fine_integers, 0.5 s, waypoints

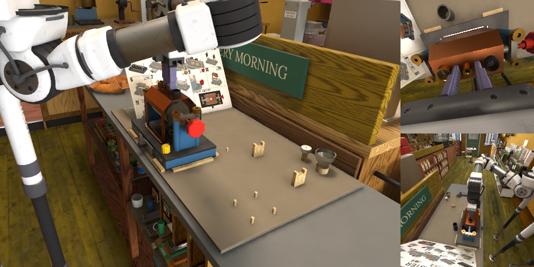R 515 260 210, 0 0 -100, 27 -96 0, 30. Base. Camera 395 -601 494, 22 86 -46, 97 -24 2
51503,26037,21025,-31089,-4348,-11,3046,0,0,0

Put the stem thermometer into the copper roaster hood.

58809,22212,23025,-31372,-1025,-39,4846,-38,-6,0
